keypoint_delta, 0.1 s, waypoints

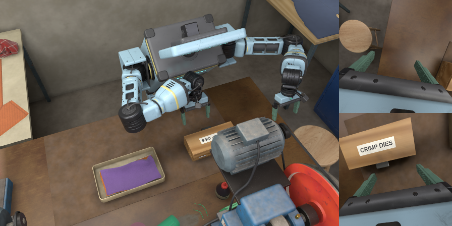R 111 1114 853, 9 97 -24, -94 0 -35, 110. L 542 1126 884, 9 96 -25, -93 0 -37, 110. Base. Camera 1239, -1 78 62, 100 1 0

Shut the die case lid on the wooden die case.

R464493483496501497504500500 L499500500501502500501500500 B500500500
